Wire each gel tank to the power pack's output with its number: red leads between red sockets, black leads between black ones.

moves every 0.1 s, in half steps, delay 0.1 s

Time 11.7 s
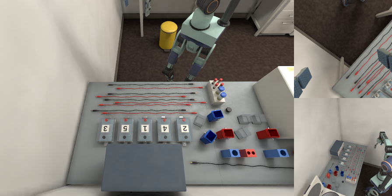C563 R484610449499600500580501440138e569532474

hold
B500499501
B502497503
B504493507
B505489510
B506486514
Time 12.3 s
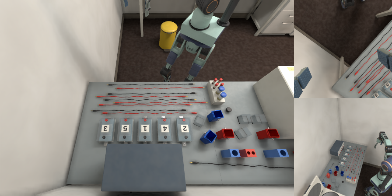C563 R483610448499600500581501441138e566532474

B508483517
B510480520
B512477523
B513474526
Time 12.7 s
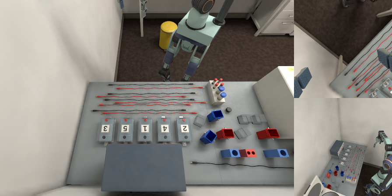C563 R477610443499600500584501445138e558532474

B514472528
B515470530
B517468532
B518465534
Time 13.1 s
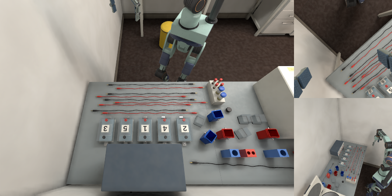C563 R467610435499600500588501453138e545532473

B518464535
B518463536
B519462538
B520462539
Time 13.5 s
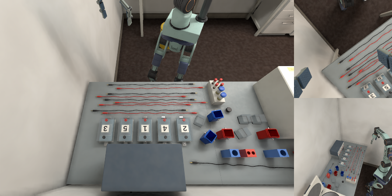C563 R457609424499600500593501462138e529532470

B520462539
B520461539
B520462537
B519463536
